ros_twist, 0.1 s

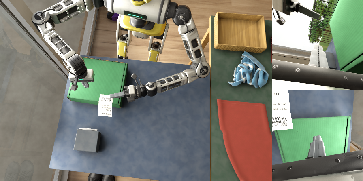R 483 -159 172, 16 6 -99, 30 -95 -1, 0. L 498 -15 153, 44 -90 -3, -2 3 -100, 0. Base. Camera 748 191 1220, -28 -8 -96, -27 96 0

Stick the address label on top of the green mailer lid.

right_twist: {linear: {x: 0.000, y: 0.000, z: 0.000}, angular: {x: 0.00, y: 0.00, z: 0.00}}
right_gripper: {position: 0.000}
left_twist: {linear: {x: -0.146, y: -0.018, z: -0.002}, angular: {x: -0.03, y: -0.04, z: -0.05}}
left_gripper: {position: 0.000}
cmd_vel: {linear: {x: 0.000, y: 0.000}, angular: {z: 0.00}}
